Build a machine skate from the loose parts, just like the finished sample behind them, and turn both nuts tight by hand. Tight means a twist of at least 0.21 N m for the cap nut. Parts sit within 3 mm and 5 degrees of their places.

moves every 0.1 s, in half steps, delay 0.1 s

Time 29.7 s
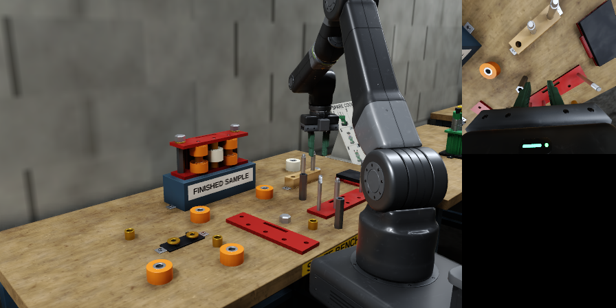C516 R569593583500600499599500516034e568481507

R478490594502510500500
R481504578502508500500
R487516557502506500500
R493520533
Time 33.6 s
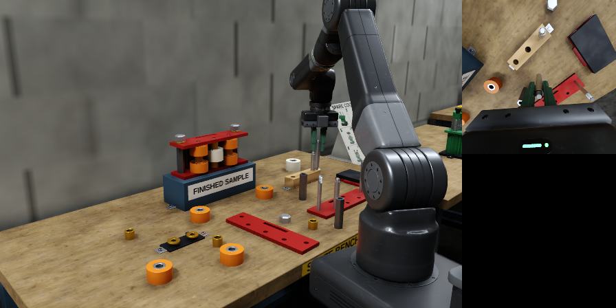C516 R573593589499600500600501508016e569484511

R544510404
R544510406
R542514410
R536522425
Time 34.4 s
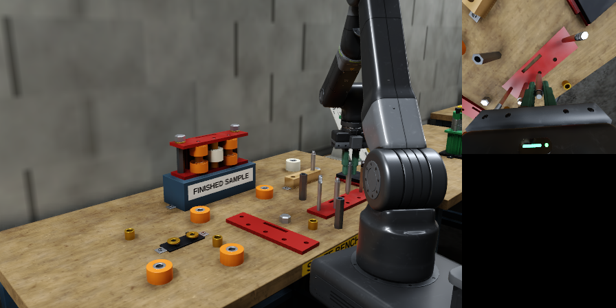C516 R589602556499600500600501508016e577473496

R500502498
hold
hold
R498502498
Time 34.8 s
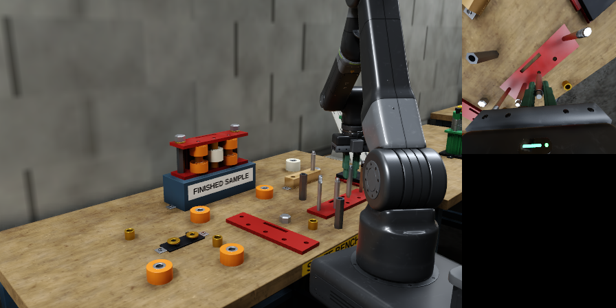C516 R589604555499600500600501508016e577474497

R498510498
R500516498
R500520498
R500520498
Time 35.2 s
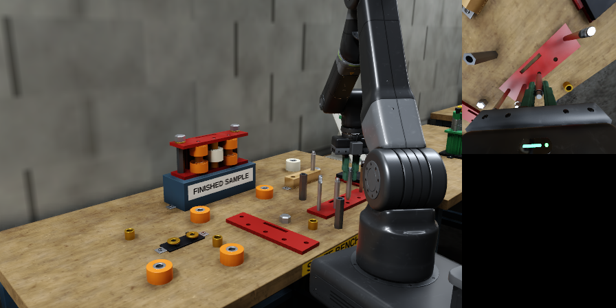C516 R589606555499600500600501508016e577475499

R500516498
R500510498
R500506496
hold
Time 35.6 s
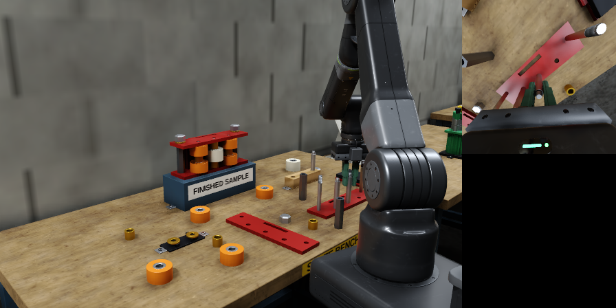C516 R589610556499600500600501508016e577477502

hold
R500500498500502498513
hold
R500500498500500500500
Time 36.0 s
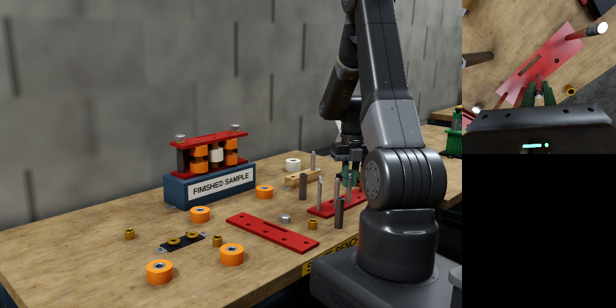C516 R589610555500600500600500507016e576477502

hold
hold
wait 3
R500486498
R498470498
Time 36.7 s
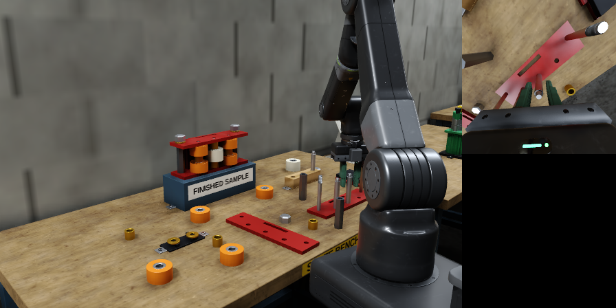C516 R589611555500600500600500507029e576477502

R496448504
R495434514500500500505
R489442539
R483458564
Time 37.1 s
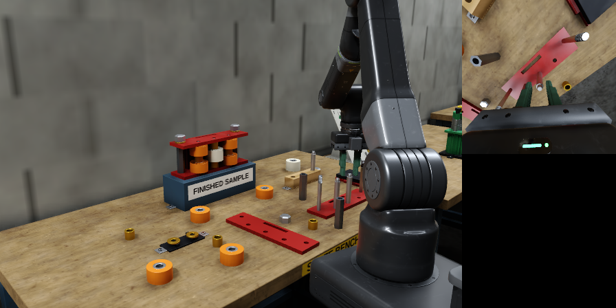C516 R589600557500600500600500507029e577473496

R479476584
R476486596
R475490601
R473490601
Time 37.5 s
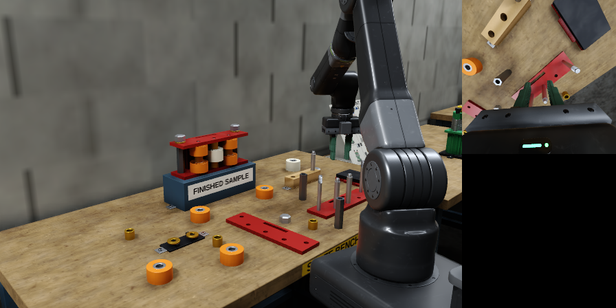C516 R584594575500600499600500507034e575478503

R473490599
R475490599
R476490598
R476492594
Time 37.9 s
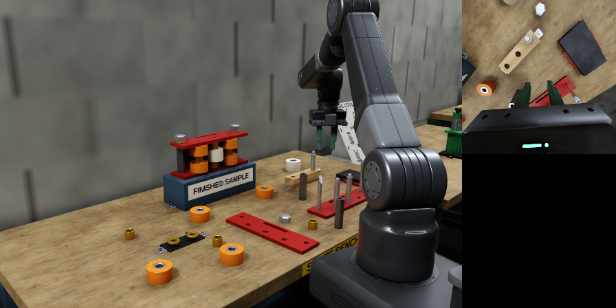C516 R579592595500600499600500507034e572489517

R479504578
R483518558
R491522533
R495520512
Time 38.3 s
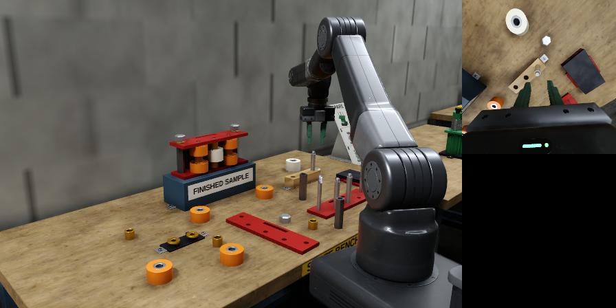C516 R574593615500600499600500507034e569503529

R498510500
hold
R500498498
hold
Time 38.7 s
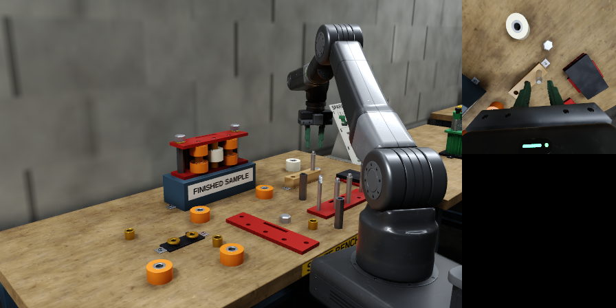C516 R574596618500600500600500507034e569506531

hold
R500504498
R500514498
R500526496
R498536496
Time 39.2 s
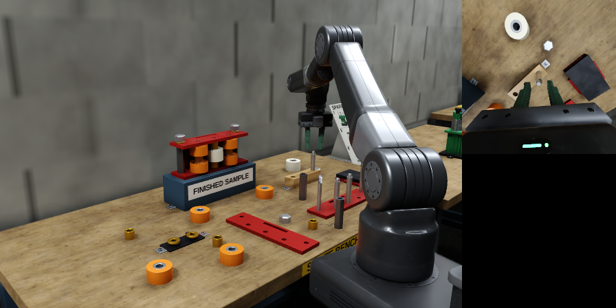C516 R574599618500600500600500507034e569507531

R498540498
R500540498
R500530498502500500500
R500518496
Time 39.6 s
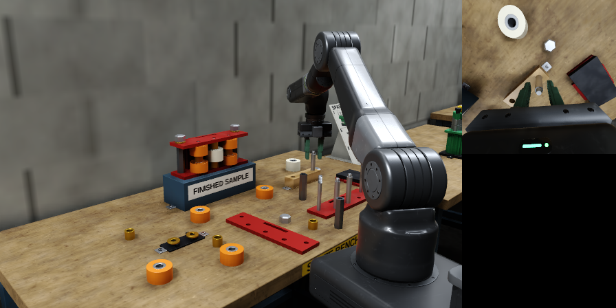C516 R574608618500600500600500507034e569510533

R498506496
hold
R500498498
R500498498500500500467
hold
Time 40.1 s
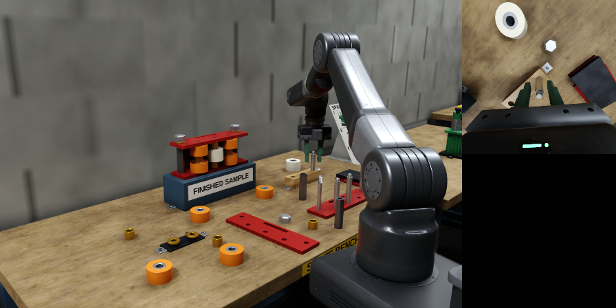C516 R574610618500600500600500507034e568511534

hold
hold
hold
hold
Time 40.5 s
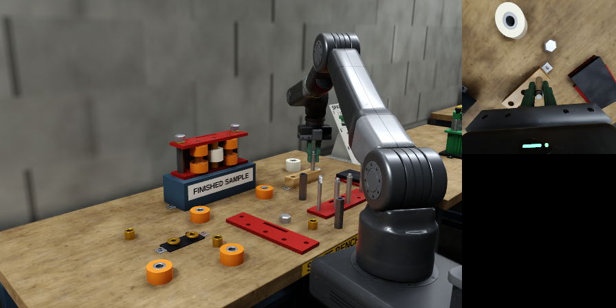C516 R573610618500600500600500507016e568511534

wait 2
R500486496
R500472496
R500448496
R501430492
R510426477
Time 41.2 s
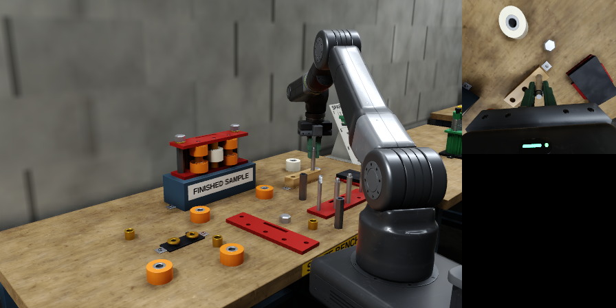C516 R574606618500600500600500507016e569508532

R521438460
R531456439
R537472422
R543482414
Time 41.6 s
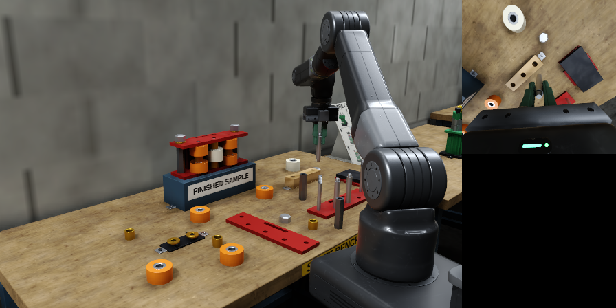C516 R577592612500600501600500507016e571497524

R544486412
R544486410
R544488410
R542492412
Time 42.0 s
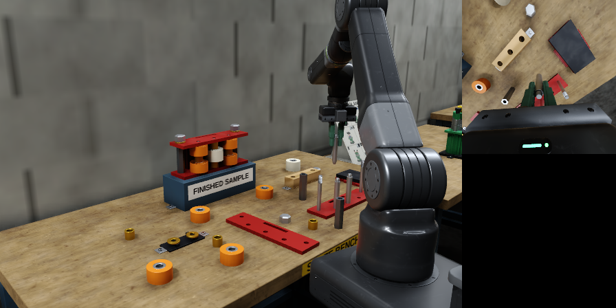C516 R588588591500600501600500507016e576483511

R543498416
R538516424
R530538435
R520556454
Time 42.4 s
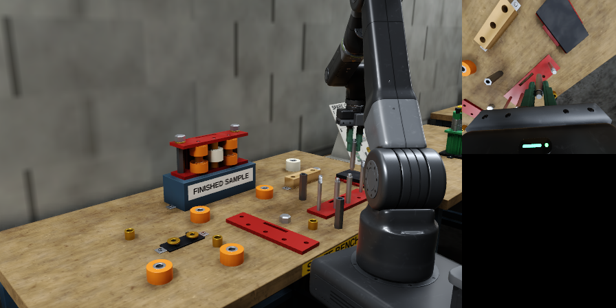C516 R597589573500600501600500507016e581475500

R513560471
R507548483
R503530492
R500512496
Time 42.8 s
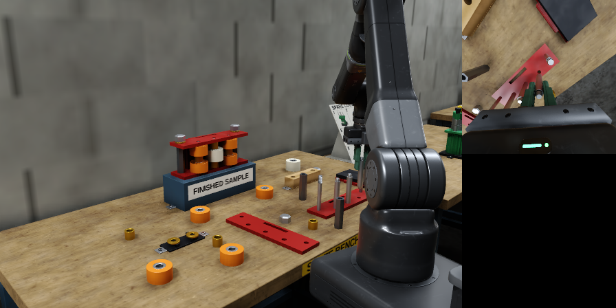C516 R600601566500600500600500507016e582477503

hold
hold
R500498496
hold
R500504498
